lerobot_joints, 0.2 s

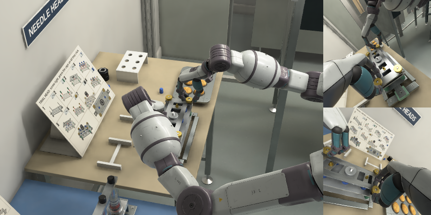R joints 39 37 -24 109 27 -85 31, 706 -274 141, 1 -2 -100, 100 -4 1, 23, tips 22 35 153, 34 80 155, 9 78 154. L joints 65 18 -49 76 74 -77 -41, 749 -41 138, 0 1 -100, -14 99 1, 23, tips 21 -36 153, 34 -80 155, 9 -79 154. Torso joints 555. Base. Camera 117 1130 1349, 35 -68 -64, -90 -44 -3
{"right_j1.pos": 39.0, "right_j2.pos": 37.4, "right_j3.pos": -24.0, "right_j4.pos": 108.5, "right_j5.pos": 27.5, "right_j6.pos": -84.6, "right_j7.pos": 31.5, "right_grip.pos": 20, "right_thumb_x.pos": 21.7, "right_thumb_y.pos": 35.3, "right_thumb_z.pos": 152.5, "right_index_x.pos": 34.5, "right_index_y.pos": 80.1, "right_index_z.pos": 154.9, "right_middle_x.pos": 8.9, "right_middle_y.pos": 78.2, "right_middle_z.pos": 154.0, "left_j1.pos": 65.0, "left_j2.pos": 18.2, "left_j3.pos": -49.3, "left_j4.pos": 76.5, "left_j5.pos": 73.6, "left_j6.pos": -77.2, "left_j7.pos": -41.2, "left_grip.pos": 20, "left_thumb_x.pos": 21.5, "left_thumb_y.pos": -35.7, "left_thumb_z.pos": 153.0, "left_index_x.pos": 34.5, "left_index_y.pos": -79.6, "left_index_z.pos": 154.8, "left_middle_x.pos": 8.9, "left_middle_y.pos": -79.4, "left_middle_z.pos": 154.2, "t1.pos": 554.5, "forward.pos": 0.0, "left.pos": 0.0, "turn_left.pos": 0.0}

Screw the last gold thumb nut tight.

{"right_j1.pos": 40.4, "right_j2.pos": 41.8, "right_j3.pos": -24.4, "right_j4.pos": 104.7, "right_j5.pos": 45.9, "right_j6.pos": -75.1, "right_j7.pos": 8.4, "right_grip.pos": 29, "right_thumb_x.pos": 21.7, "right_thumb_y.pos": 29.3, "right_thumb_z.pos": 152.5, "right_index_x.pos": 34.5, "right_index_y.pos": 86.6, "right_index_z.pos": 154.4, "right_middle_x.pos": 8.9, "right_middle_y.pos": 85.2, "right_middle_z.pos": 154.0, "left_j1.pos": 59.9, "left_j2.pos": 19.2, "left_j3.pos": -46.4, "left_j4.pos": 86.0, "left_j5.pos": 56.9, "left_j6.pos": -73.3, "left_j7.pos": -15.0, "left_grip.pos": 28, "left_thumb_x.pos": 21.5, "left_thumb_y.pos": -29.6, "left_thumb_z.pos": 153.0, "left_index_x.pos": 33.9, "left_index_y.pos": -86.1, "left_index_z.pos": 154.8, "left_middle_x.pos": 8.9, "left_middle_y.pos": -85.9, "left_middle_z.pos": 154.3, "t1.pos": 554.4, "forward.pos": 0.1, "left.pos": -0.1, "turn_left.pos": 0.0}
